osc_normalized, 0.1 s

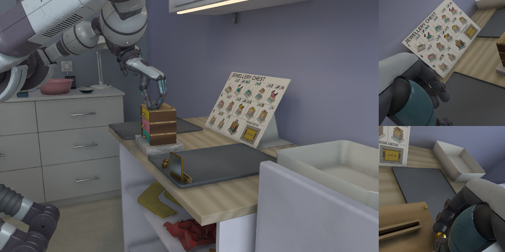R 581 4 185, 1 -3 -100, 82 -57 3, 6, tips 21 45 152, 33 72 154, 8 71 154. L 500 412 271, 5 -1 -100, -97 23 -5, 28, tips 22 -34 153, 34 -83 155, 9 -82 154. Base. Camera 529 -1208 388, 15 96 -23, 99 -15 0

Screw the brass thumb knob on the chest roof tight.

[0.001, 0.005, 0.001, -0.009, 0.010, -0.218, 1.00, 0.000, 0.000, 0.000, 0.000, 0.000, 0.000, 0.000, 0.000, 0.000, 0.000, 0.000, 0.000, 0.000, 0.000, 0.000, 0.52, 0.000, 0.000, 0.000, 0.000, 0.000, 0.000, 0.000, 0.000, 0.000, 0.000, 0.000, 0.000]
